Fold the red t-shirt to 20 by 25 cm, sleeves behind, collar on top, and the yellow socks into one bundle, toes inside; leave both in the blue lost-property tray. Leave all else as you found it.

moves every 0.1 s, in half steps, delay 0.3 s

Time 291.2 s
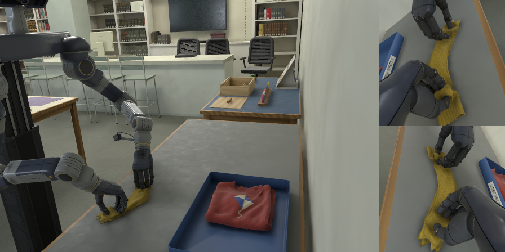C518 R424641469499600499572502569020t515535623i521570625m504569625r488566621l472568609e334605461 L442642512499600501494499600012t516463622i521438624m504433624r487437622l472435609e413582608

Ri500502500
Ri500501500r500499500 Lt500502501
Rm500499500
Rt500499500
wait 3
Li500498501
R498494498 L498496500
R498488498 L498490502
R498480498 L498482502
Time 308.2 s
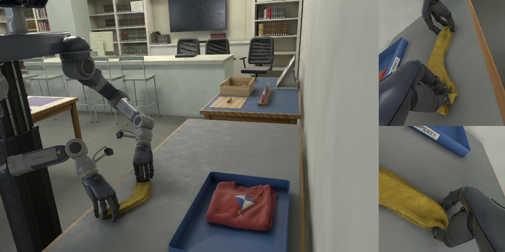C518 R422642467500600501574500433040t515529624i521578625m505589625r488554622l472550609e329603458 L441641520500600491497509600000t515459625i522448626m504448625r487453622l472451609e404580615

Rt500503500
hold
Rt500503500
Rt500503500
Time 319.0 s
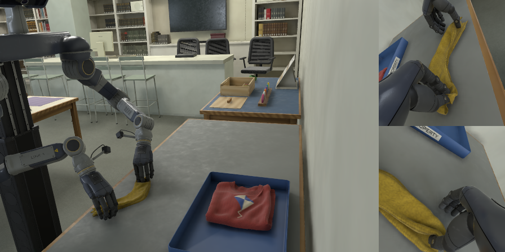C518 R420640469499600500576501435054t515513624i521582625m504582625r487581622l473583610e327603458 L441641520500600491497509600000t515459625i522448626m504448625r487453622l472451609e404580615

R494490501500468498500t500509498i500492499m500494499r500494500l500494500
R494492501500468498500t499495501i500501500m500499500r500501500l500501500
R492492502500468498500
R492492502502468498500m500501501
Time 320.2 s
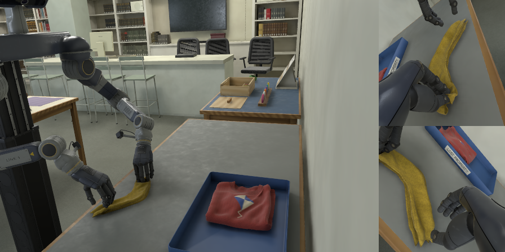C518 R416632469501600500600499500036t515522624i521572625m504572625r487573622l472575609e315598456 L441641520500600491497509600000t515459625i522448626m504448625r487453622l472451609e404580615

R488498502500468498500
R488498502500468500500
R491500504500472500500
R492500502500476500500e503500487
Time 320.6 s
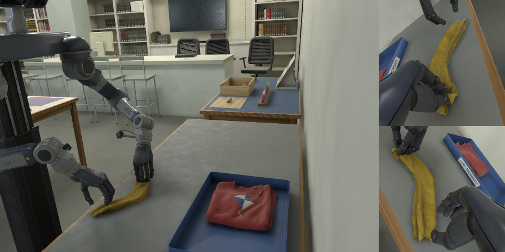C518 R415631470502600501597498523036t515522624i521572625m504572625r487573622l472575609e313597454 L441641520500600491497509600000t515459625i522448626m504448625r487453622l472451609e404580615

R492500502500482500500e502500489
R494500501500486500500
R496500501
hold
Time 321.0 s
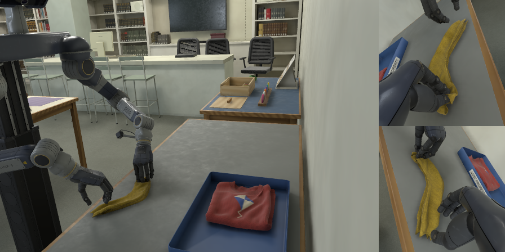C518 R413631471503600501590497544036t515522624i521572625m504572625r487573622l472575609e314597452 L441641520500600491497509600000t515459625i522448626m504448625r487453622l472451609e404580615

hold
hold
R496502499502494498500
R493506497502488498500
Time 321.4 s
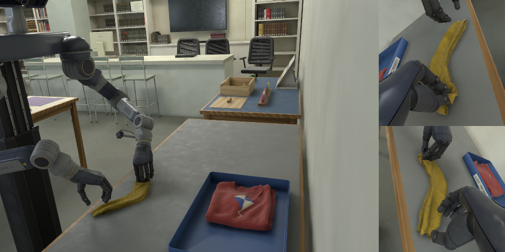C518 R412631471503600501587497549036t515522624i521572625m504572625r487573622l472575609e314597452 L441641520500600491497509600000t515459625i522448626m504448625r487453622l472451609e404580615

R491512498502486498500
R494516499502486498500
R496518499502488498500
R496522499502488498500
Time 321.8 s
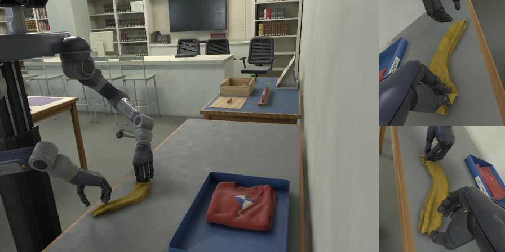C518 R411632470504600502584496554036t515522624i521572625m504572625r487573622l472575609e314597451 L441641520500600491497509600000t515459625i522448626m504448625r487453622l472451609e404580615

R496530499
R496534499500498500500
R496522501
hold
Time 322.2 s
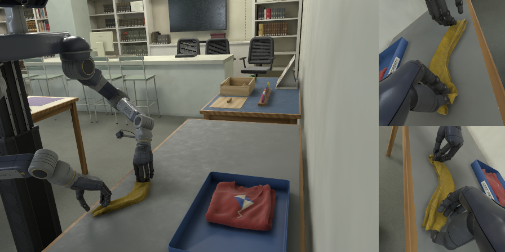C518 R410637470505600504579494562036t515522624i521572625m504572625r487573622l472575609e313596450 L441641520500600491497509600000t515459625i522448626m504448625r487453622l472451609e404580615

hold
R500500500
hold
R500502500
R498506500
R498506500
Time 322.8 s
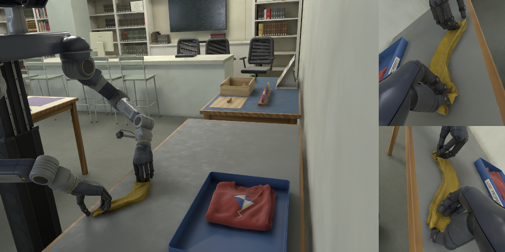C518 R410641470505600503578494562036t515522624i521572625m504572625r487573622l472575609e312596450 L441641520500600491497509600000t515459625i522448626m504448625r487453622l472451609e404580615

R500506500
R500508500
hold
R498506500m500501500 L498508502
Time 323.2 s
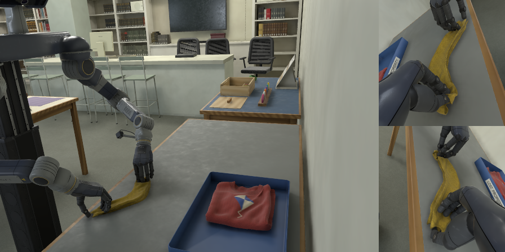C518 R410642470505600503578494562036t515522624i521572625m504572625r487573622l472575609e312596450 L441641520500600491497509600000t515459625i522448626m504448625r487453622l472451609e404580615

hold
Ri500500501
Rt501500500
hold
Ri501500500
R498504500
hold
Ri500501500m500501501
Rt500505500i500494499m500496500r500495500l500495500
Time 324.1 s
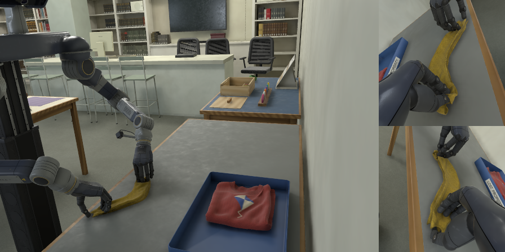C518 R410642470505600503578494562036t515521624i522572626m504572625r487573622l472575609e313596450 L441641519500600491497509600000t515459625i522448626m504448625r487453622l472451609e404580615

Ri500494500
Rm500495500r500495500l500495500
Rt500505500i500495500m500495500r500495500l500495500
Rt500504500i500494500r500495500l500495500
R498506498t500504500i500494500m500495500r500495500l500495500
Rt500504500i499494500m500495500r500495500l500494500
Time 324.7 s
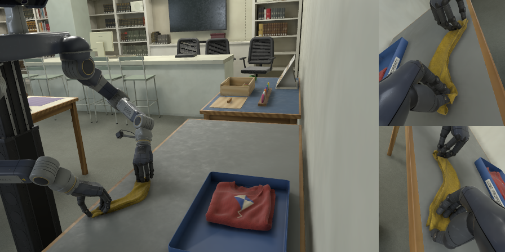C518 R410642470505600503578494562029t515524624i521567626m504568625r487568622l472570609e312596450 L441641520500600491497509600000t515459625i522448626m504448625r487453622l472451609e404580615

Rt500504500i499493499r500495500l500494500
Rt500504500i500493499m500495500r500495500l500494500
R497508496t500505500i500493499m500495500r500495500l500494500
Rt500505500i500494500r500495500l500494500
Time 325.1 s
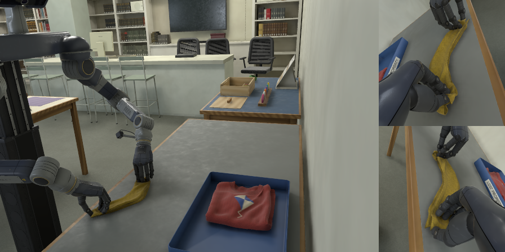C518 R410642471506600504578493562019t515529624i521562626m504563625r487562622l472564609e312596450 L441641520500600491497509600000t515459625i522448626m504448625r487453622l472451609e404580615

Rt500505500i500494500m500496500r500495500l500494500
Rt500505500i500498500m500496501r500495500l501494500
Rt500506500i500500499m500495500r500495500l501495500
Rt500506500m500495500r500494500
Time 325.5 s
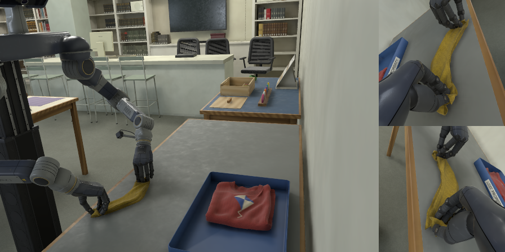C518 R411642471506600504578493562008t515534625i521556626m504557625r487556622l472556609e313596450 L441641520500600491497509600000t514459625i522448626m504448625r487453622l472451609e404580615

Rt500507499
Rt500508499m500499500
R495508497
Rt500505498i500498499m500498499r500501500l500501500
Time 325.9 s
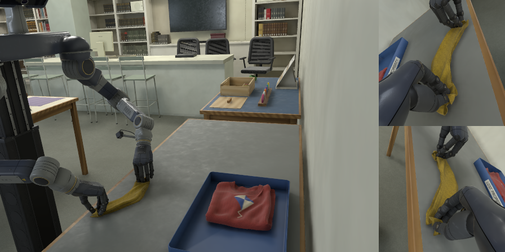C518 R411641471506600504578493562002t515538625i521556626m504554626r487550622l473550610e313596450 L441641520500600491497509600000t514459625i522448626m504448625r487453622l472451609e404580615

Rt501518493i499490497m500493498
R496506499t503529486i499484494m501490496
R496508499t504534482i498481492m501488495 Lt505466482
hold
R498508498t504534482
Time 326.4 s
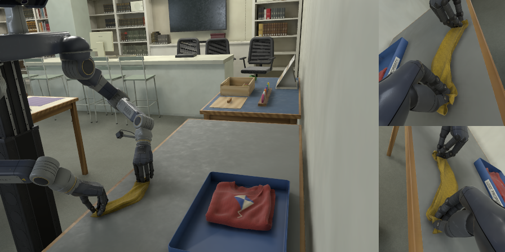C518 R411641471506600504578493562000t516542625i521556626m504554626r487548622l473550609e313596450 L441641520500600491497509600000t514458625i522449626m504447625r487453622l472451609e404580615

hold
R500508500
Rr500499500
R500508502
R502508502
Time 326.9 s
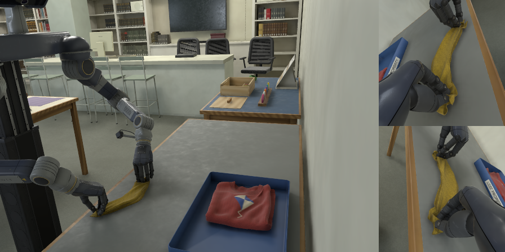C518 R411641471506600504578493562000t514542625i516557626m503553626r487548622l473550610e313596450 L441641520500600491497509600000t514458624i522449626m504447625r487453622l472451609e404580615

R502506502
R502506502i503480492
R503508504
R503506504
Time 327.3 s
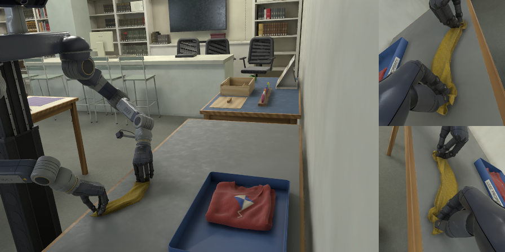C518 R411641471506600504578493562000t514542625i516557626m503552626r487547622l473550610e313596450 L441641520500600491497509600000t514458624i522449626m504447625r487453622l472451609e404580615

R503506504
R505506503l500499500
hold
R502506502
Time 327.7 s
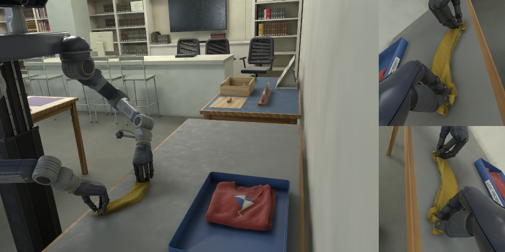C518 R412641471505600503578494562000t514542625i516557626m503552626r487547622l473550610e314596450 L441641520500600491497509600000t514458624i522449626m504447626r487453622l472451609e404580615

hold
hold
hold
R500508500
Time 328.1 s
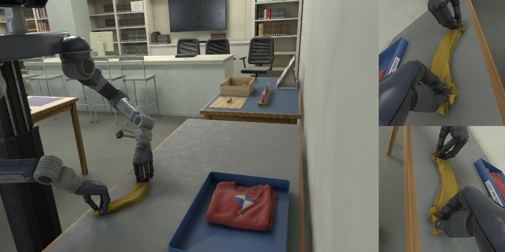C518 R412641472505600503578494562000t514542625i517557626m503552626r487547622l473549610e315597451 L441641520500600491497509600000t514458624i522449626m504447626r487453622l472451609e404580615

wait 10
R500502502498498502500
R502496502
R507488505499498504500 L498508502498502500500
R512478508497498505500 L498506502
R514472509497496505500 L498506502496500501500
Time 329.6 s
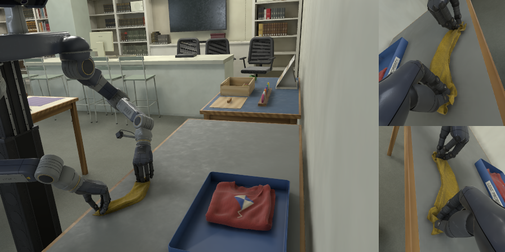C518 R413641472505600503578495562000t514542625i517557626m503552626r487547622l473549610e315597451 L441641520500600491497509600000t514458624i522449626m504447626r487453622l472451609e404580615

R515472511497496507500 L498506502496500501500
R517474513495494507500 L499506504494500499500
R519476514493494508500 L498504502492500500500
R520478518493494508500 L498504502490500500500
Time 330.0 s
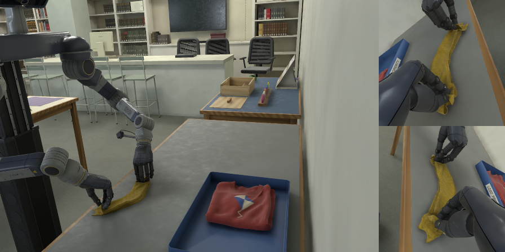C518 R415637474501600501577498564000t514542625i517557626m504552626r487547622l473549610e320600452 L441641520500599488498512599000t514458624i522449626m504447626r487453622l472451609e403580615

R521480520493494506500 L498504502488500500500
R523480522493492506500 L498504502488500500500
R523482524493492508500 L498504502488500500500
R523488524493492508500 L496502503488500500500
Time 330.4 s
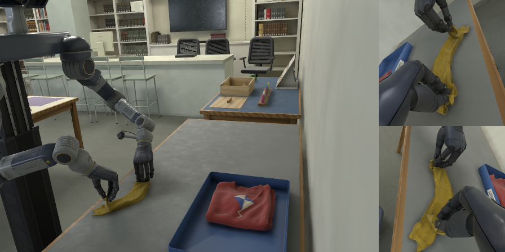C518 R420632477496600497574506567000t514542625i517557626m504552626r487547622l473549610e331604456 L441641520500598481498519598000t514458624i522449626m504447626r487453622l472451609e399581616

R523492524493492508500 L496502503487500499500
R523498524493492508500 L498502500487500499500
R521502524491492506500 L498502500490500500500
R522508526491492506500 L498502500490500500500
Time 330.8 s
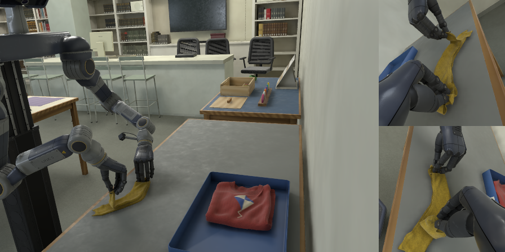C518 R425628482491599491569513571000t514542625i517557626m504552626r487547622l473549610e343606462 L441641520500596472498528596000t514458624i522449626m504447626r487453622l472451609e394583615

R522512526491494508500 L498502502488500500500
R519514525491494508500 L498500500488500500500
R519516525491492508500 L498500500487500499500
R517518523491492506500 L498502500489500498500e491504496
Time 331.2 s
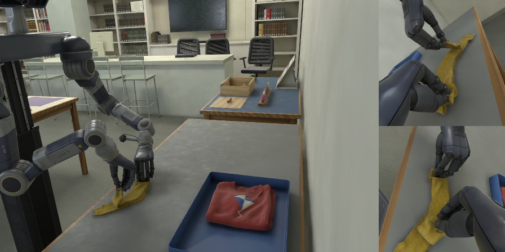C518 R429629487487598485564520574000t515542625i517557626m504552626r487547622l473549610e353606467 L441641520500594465498535594000t514458624i522449626m504447626r487453622l472451609e390585614

R515518521491494506500 L498502500492500500500
R512520518493496506500 L498500500494500499500e505498503
R511518514495496505500 L498500498494500499500e507496505
R508514511495498503500 L498500498496500501500
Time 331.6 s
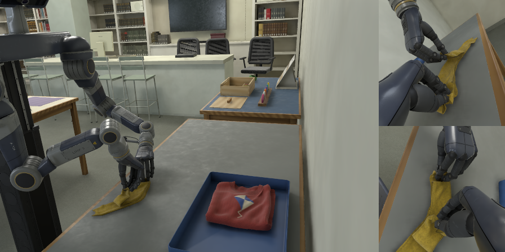C518 R434633492481595476558530575000t515542625i517557626m504552626r487547622l473549610e361605471 L441641520501590456498544590000t514458624i522449626m504447626r487453622l472451609e386587612

R504510507 L498500500498500500500
R500506502498500500500
hold
L498500498
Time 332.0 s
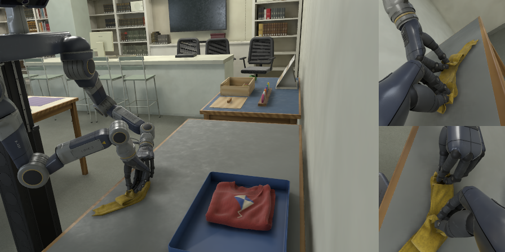C518 R436637496478593471555536575000t515542625i517557626m504552626r487547622l473549610e365603474 L441641520501588453498547588000t514458624i522449626m504447626r487453622l472451609e387586613

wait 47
R498500502t505533483m501491495r500501500l500501500
R501500506t503519491i503489496m501498498r500507500l499505500
R503500505t501497498i504503499m500509499r499517502l499515501
R501502504t500485500i502511500m500514500r500518500l500515500
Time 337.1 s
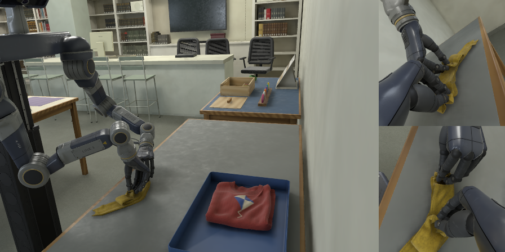C518 R437637496478593471555537575000t515542625i517557626m504552626r487547622l473549610e365603474 L441641520501588452498548588000t514458624i522449626m504447626r487453622l472451609e386586613

R498502502t499482500i502511499m500513500l500515500
R498500500m500509500r501506499l500508499
Rt500494500i501503500m500503500l500505499 L498500498
Rt500499500
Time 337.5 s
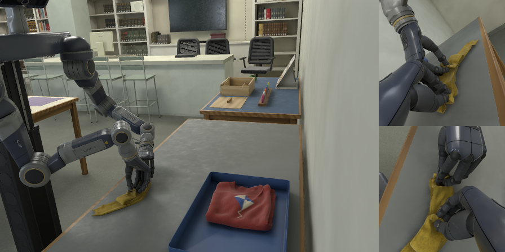C518 R437638497478593471555537575005t516539623i520560625m504559625r487561623l472561610e366603475 L441641520501588452498548588000t514458624i522449626m504447626r487453622l472451609e386586613

Rt500501500i500499500
Ri500499500
hold
hold
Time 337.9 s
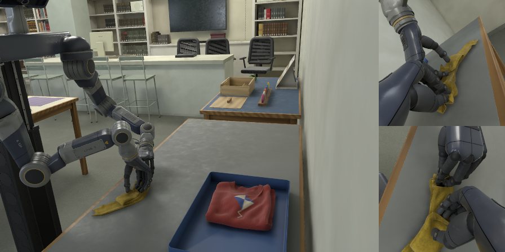C518 R438638497478593471555537575027t515526624i521568625m504567625r488567622l472570609e366603475 L441641520501588452498548588000t514458624i522449626m504447626r487453622l472451609e386586613

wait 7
R498490500502500498500
R498480500504500497500
R496472501505502495500
R496468499507504494500
R488472490509508492500
R477478478510512490500
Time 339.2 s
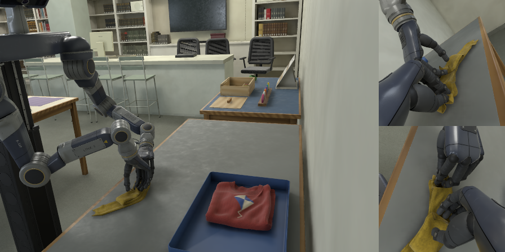C518 R438637497479593472556536575027t515526624i521567625m504567625r488567622l472570609e366603475 L441641520501588452498548588000t514458624i522449626m504447626r487453622l472451609e386586613

R466484464512514489500
R460486455512516489500
R457490452512516489500
R455494452512514489500
